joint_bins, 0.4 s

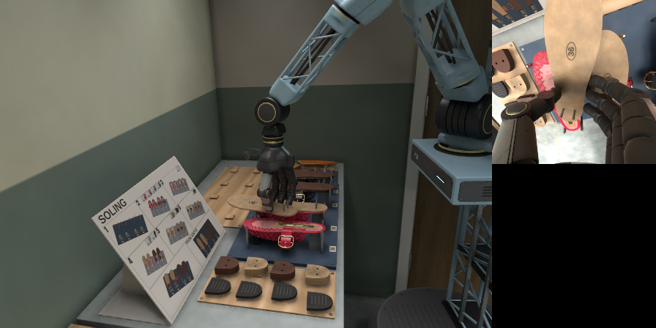R joints -39 35 -35 115 37 41 97, 637 131 119, 0 7 -100, -46 -88 -6, 45, tips 0 -36 175, 30 36 177, 0 33 177, -30 30 177. Torso joints 489. Camera 593 1146 604, 12 -94 -33, -99 -10 -6

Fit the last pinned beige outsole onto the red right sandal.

119 113 141 150 119 113 99 51 128 128 128 128 128 128 128 128 128 128 128 128 128
